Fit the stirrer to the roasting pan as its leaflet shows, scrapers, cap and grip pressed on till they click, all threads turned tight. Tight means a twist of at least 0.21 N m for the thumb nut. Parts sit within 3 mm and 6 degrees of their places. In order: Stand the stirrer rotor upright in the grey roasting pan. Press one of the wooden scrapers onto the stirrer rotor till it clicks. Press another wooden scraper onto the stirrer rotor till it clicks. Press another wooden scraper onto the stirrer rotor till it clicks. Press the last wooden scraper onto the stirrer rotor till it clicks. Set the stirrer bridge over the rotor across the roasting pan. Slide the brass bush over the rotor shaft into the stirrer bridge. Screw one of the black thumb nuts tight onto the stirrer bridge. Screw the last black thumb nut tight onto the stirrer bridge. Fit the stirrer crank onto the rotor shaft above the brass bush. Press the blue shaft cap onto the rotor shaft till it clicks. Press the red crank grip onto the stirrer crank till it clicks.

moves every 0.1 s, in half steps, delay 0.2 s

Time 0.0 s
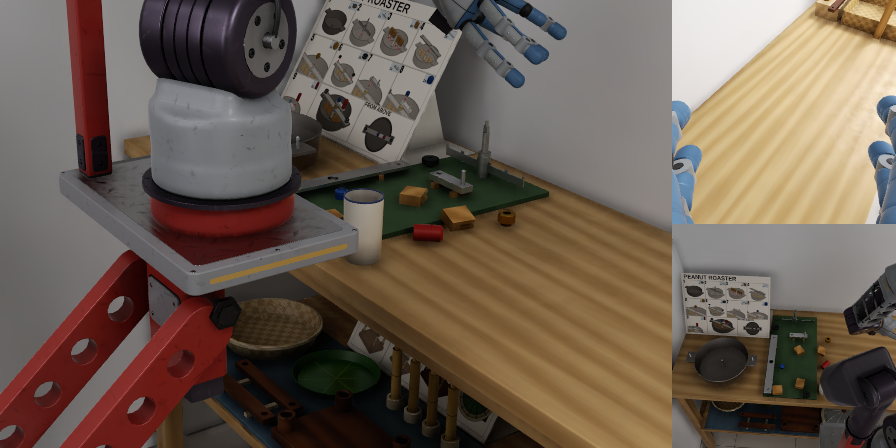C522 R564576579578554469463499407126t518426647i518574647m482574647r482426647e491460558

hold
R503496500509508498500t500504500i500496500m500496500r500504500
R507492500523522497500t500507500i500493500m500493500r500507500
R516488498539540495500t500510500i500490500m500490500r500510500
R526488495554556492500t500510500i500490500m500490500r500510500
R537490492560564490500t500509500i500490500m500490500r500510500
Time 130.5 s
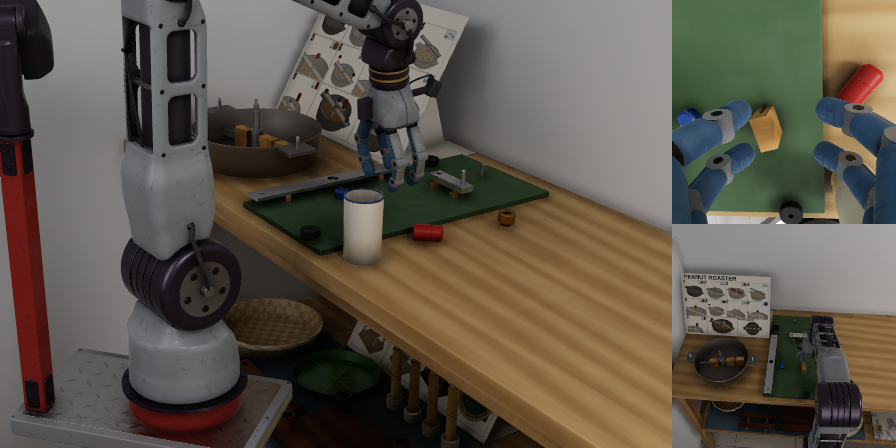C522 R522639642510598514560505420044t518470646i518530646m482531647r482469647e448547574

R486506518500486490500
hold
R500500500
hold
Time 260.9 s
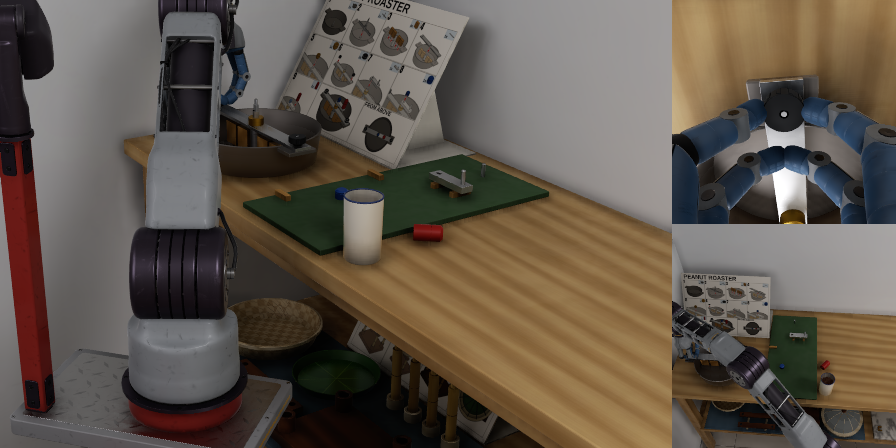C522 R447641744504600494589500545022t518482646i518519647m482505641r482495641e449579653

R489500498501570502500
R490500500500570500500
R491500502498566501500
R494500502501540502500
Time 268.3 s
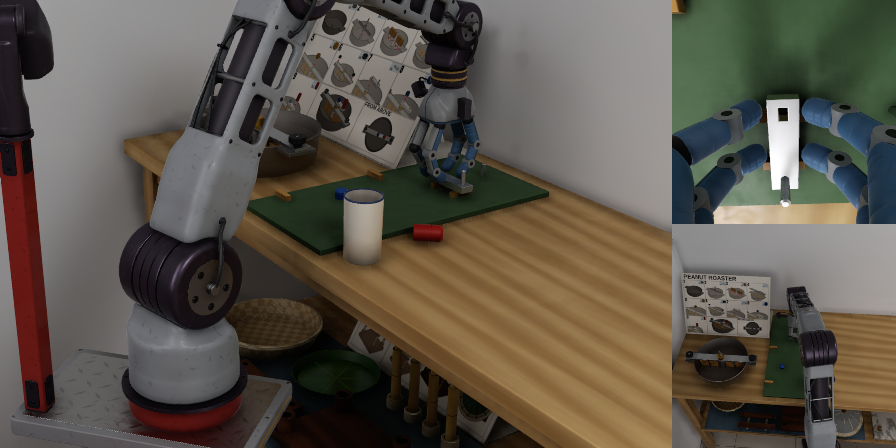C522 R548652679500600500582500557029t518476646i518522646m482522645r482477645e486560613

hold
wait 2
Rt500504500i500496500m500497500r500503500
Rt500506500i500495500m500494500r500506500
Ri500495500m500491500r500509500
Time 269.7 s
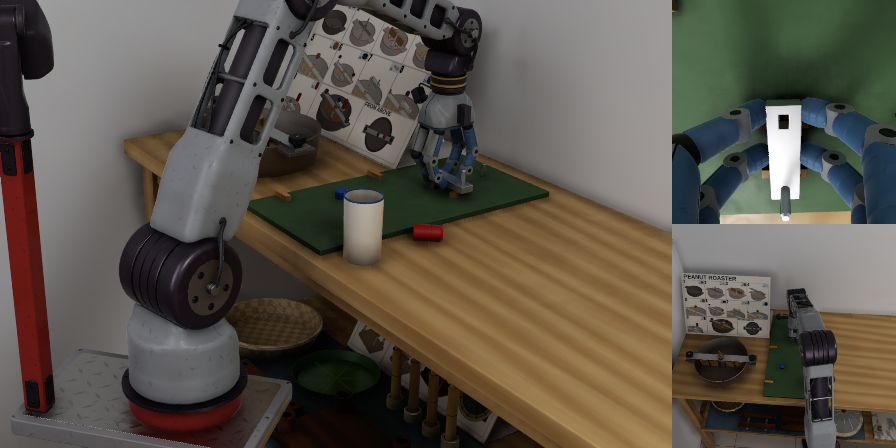C522 R548654679500600500582500557017t518484645i518517645m482517645r482483645e487560614

R476424511t500526486i500462477m500462477r500538477
R455408519
R435416530
R419430539
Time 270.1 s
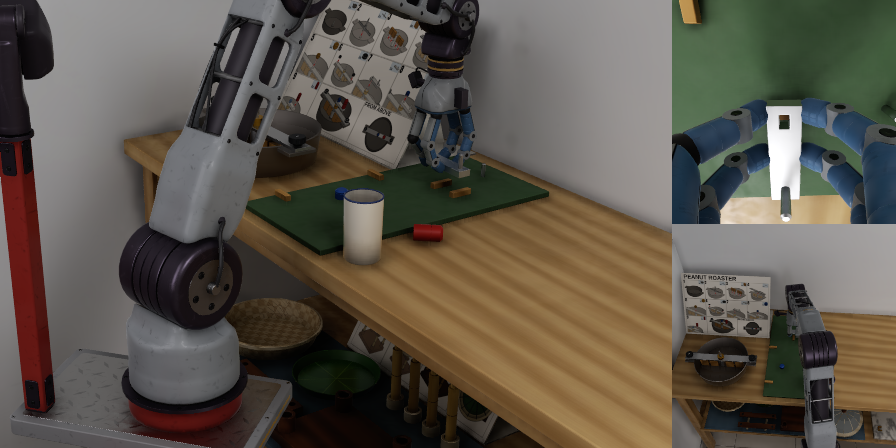C522 R546645680500600500583500556017t518484645i518517645m482517645r482484645e484558612

R410442543
R405452544
R404460545
R402466547
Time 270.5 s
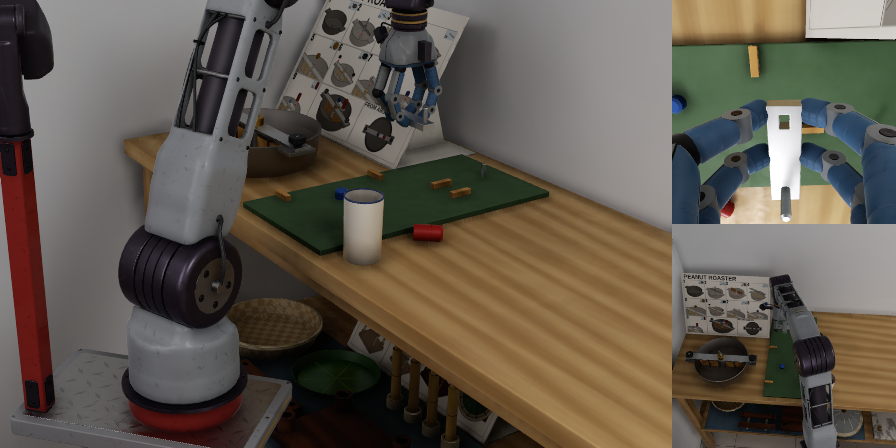C522 R526628689501600500582500557017t518484645i518517645m482517645r482484645e473555610

R399472546
R398474547
R399478549
R399484549
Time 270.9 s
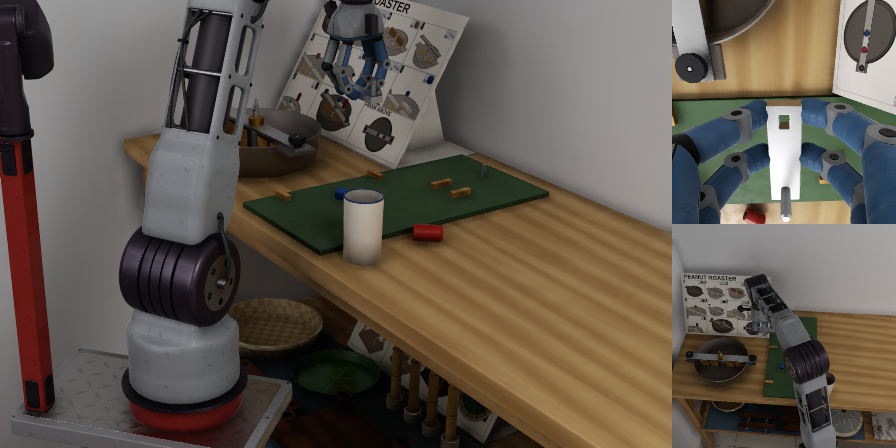C522 R507621698501600500582500557017t518484645i518517645m482517645r482484645e468554612

R396490549501500502500
R402496547
R410500541
R427508533
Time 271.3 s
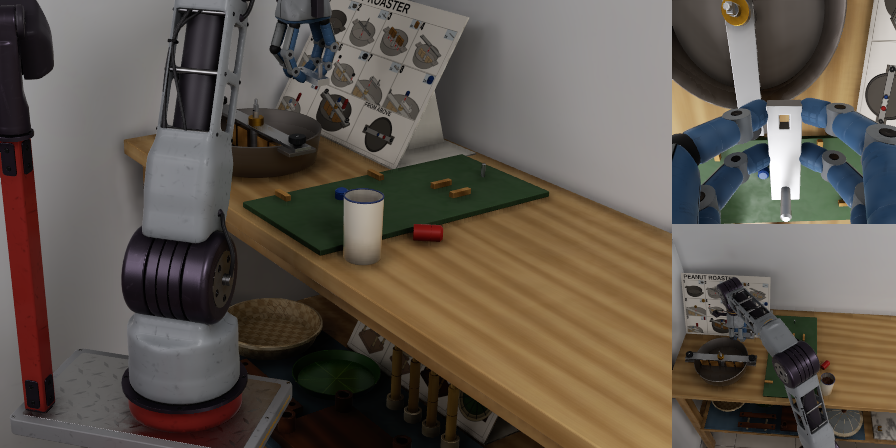C522 R485617709501600500582499557017t518484645i518517645m482517645r482484645e462555616

R448516524
R471516515
R489508506
hold
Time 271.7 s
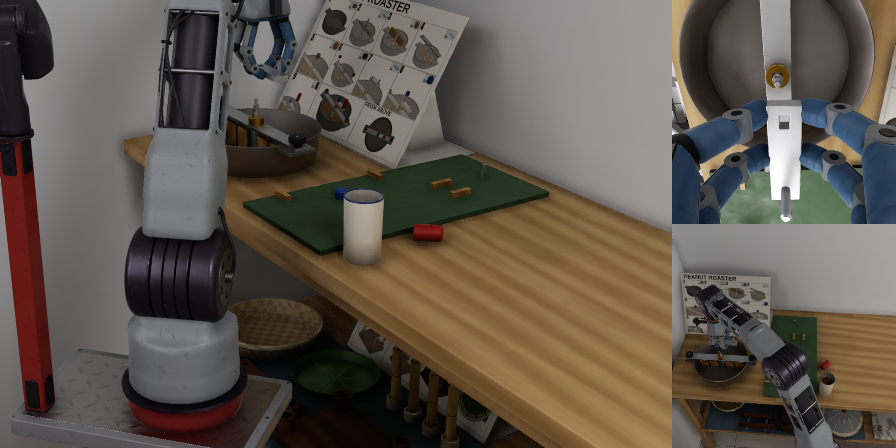C522 R469619716501600500582499557017t518484645i518517645m482517645r482484645e457557622

hold
hold
R502516499
R500532497501500502500t500525487i500462478
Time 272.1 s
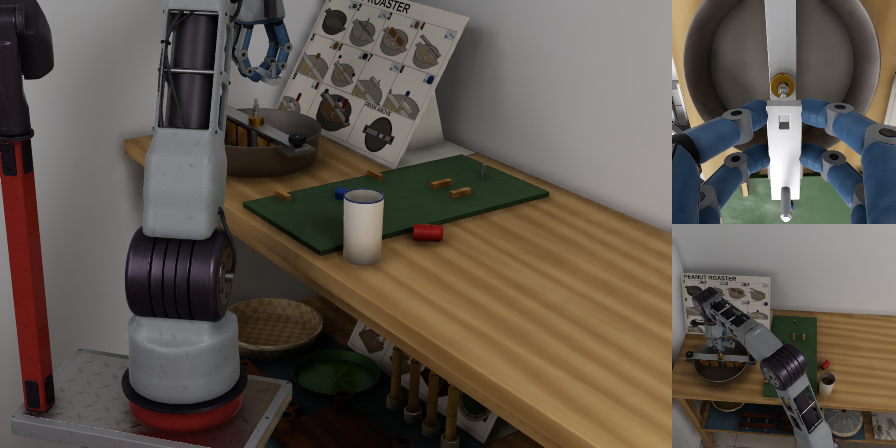C522 R467620717501600500582500557017t518484645i518517645m482517645r482484645e457557622

R500538497
R500534497
R500528500
R500522500
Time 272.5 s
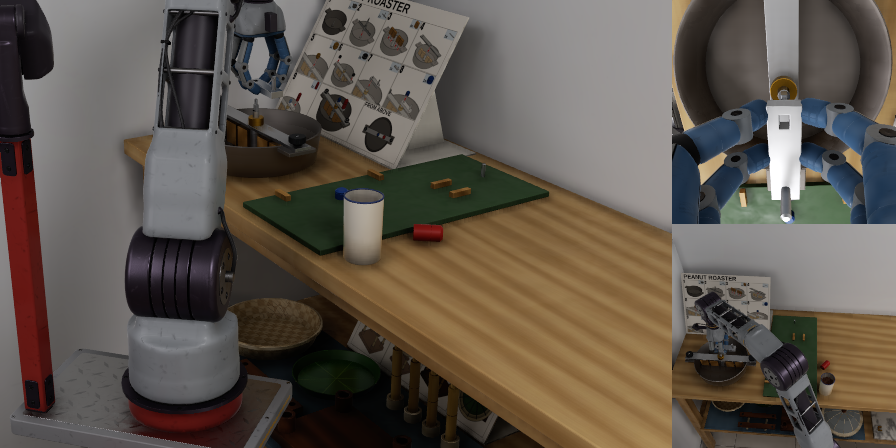C522 R467628716500600500582500557017t518484645i518517645m482517645r482484645e457557622

R500518500
R500514500
R500510503
R500508503
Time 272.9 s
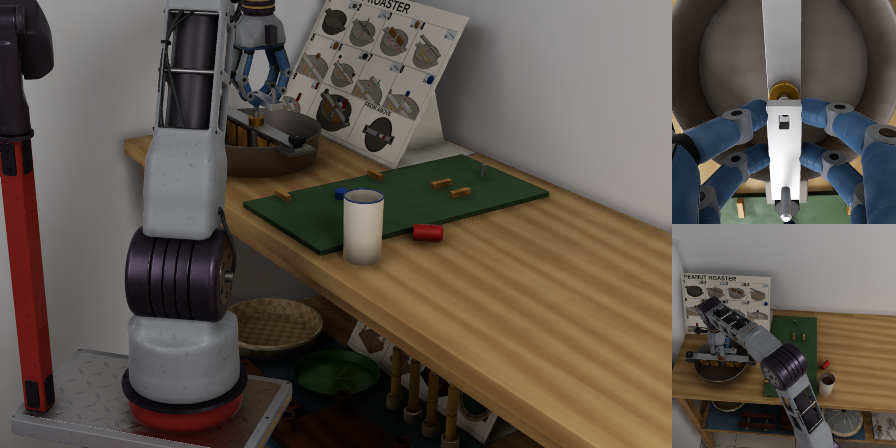C522 R467632716500600500582500557017t518484645i518517645m482517645r482484645e457557622

R498506501
R500506500
R500504497
R502502496
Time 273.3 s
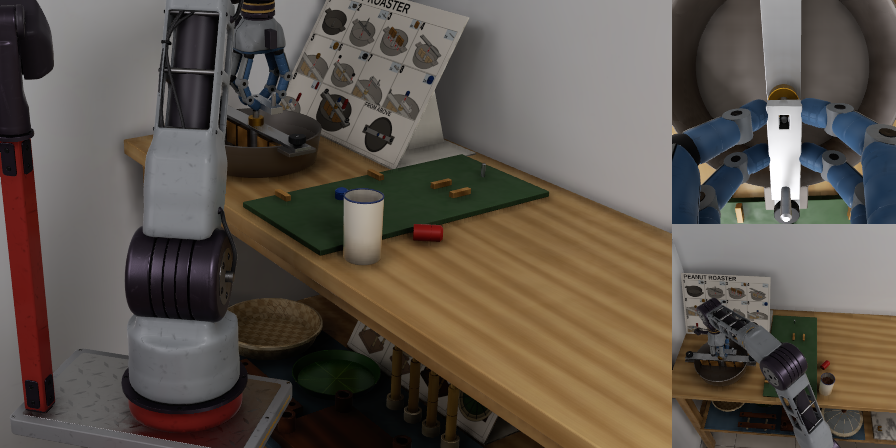C522 R467633717500600501582500557017t518484645i518517645m482517645r482484645e457557623

R502500496
R503500498
R502502499
R498506501
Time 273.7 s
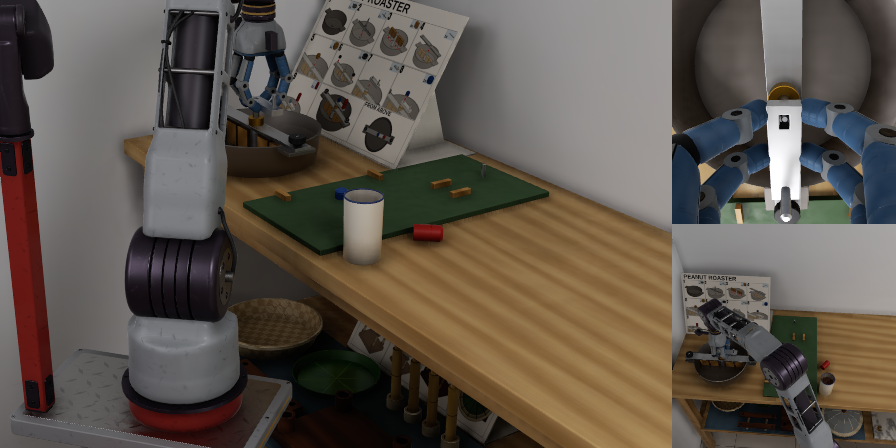C522 R468634716500600501582500557017t518484645i518517645m482517645r482484645e457557622

R498508501
R498510501
R498510501
R500508500
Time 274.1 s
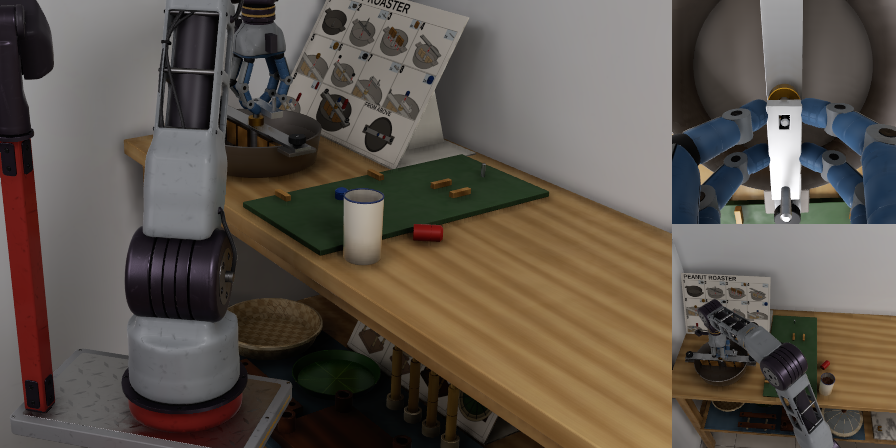C522 R467635716500600501582500557017t518484645i518517645m482517645r482484645e457557623

R500504500
hold
Ri500463479
hold
R500500500t500519491i500471485m500470484r500530484
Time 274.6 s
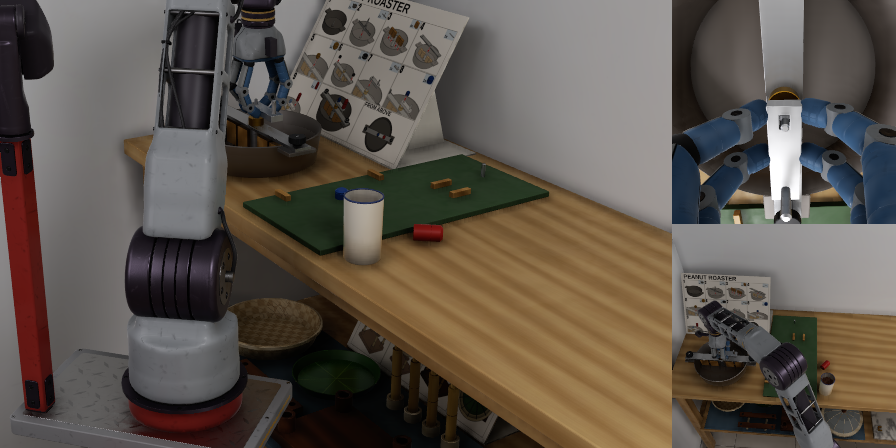C522 R467637716500600501582500557017t518484645i518517645m482517645r482484645e457557623

Rt500507497i500489496m500489496r500511496
Rt500499500i500500501m500500501r500500501
Ri500501500m500501500r500499500
hold
Rt500500499i500500499m500500499r500500499
Rt500497500i500502500m500502500r500498500
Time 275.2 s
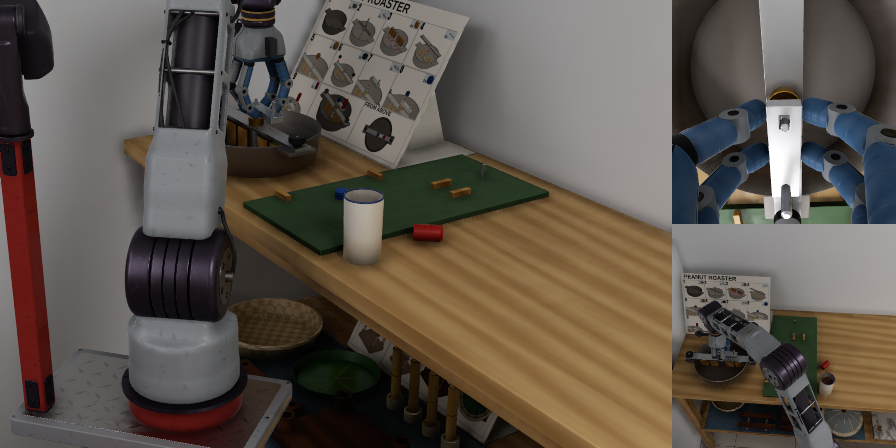C522 R467637716500600501582500557022t518482645i518520646m482519646r482481646e457557623

Rt500493500i500506500m500506500r500493500
Rt500492501i500507500m500507500r500493500
Rt500495501i500505500m500505500
R500498500i500502501r500497501
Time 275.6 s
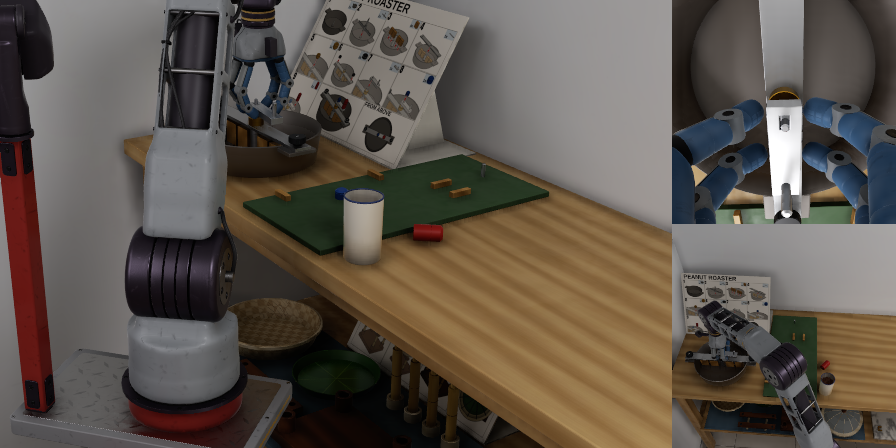C522 R467637716500600500582500557030t518477645i518523646m482523646r482477646e457557623

R500490500m500501501
R502478499
R505458494503508500500
R514446482508518501500
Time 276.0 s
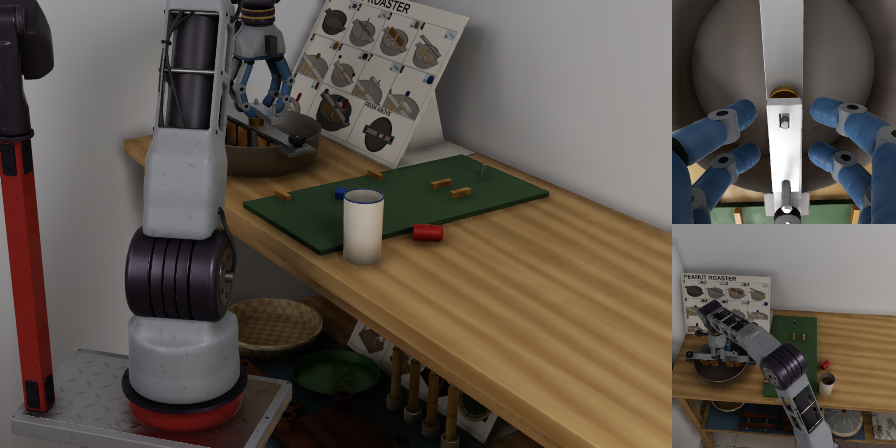C522 R467634716500600500582500557037t518474646i518526647m482527647r482473647e457557622

R540454450516534501500
R562470420520548503500
R571486406522552503500
R575502403521550501500
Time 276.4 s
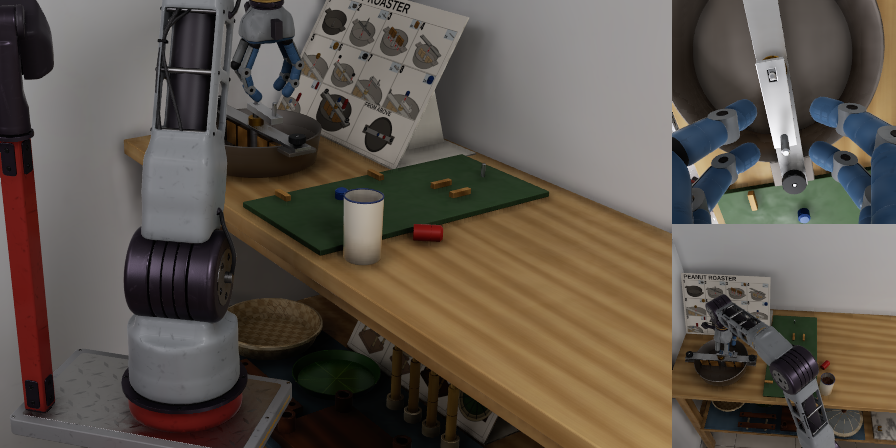C522 R474626709500600509592496540036t518474646i518526647m482527647r482473647e457553613

R573514404518548501500
R571522406518546501500
R571534408520546500500
R566544412520546500500
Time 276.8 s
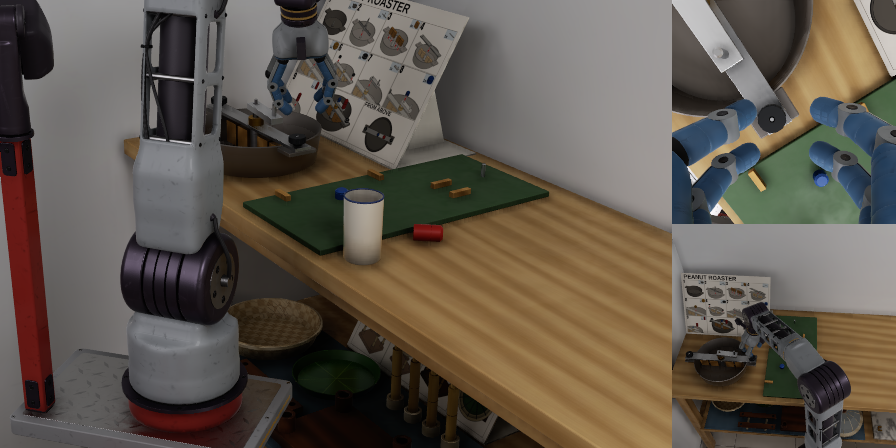C522 R490627689504597524600495502036t518474646i518526647m482527647r482473647e456547589

R556556425517542502500
R544562442514536502500
R526558465510528500500
R512546483506518498500
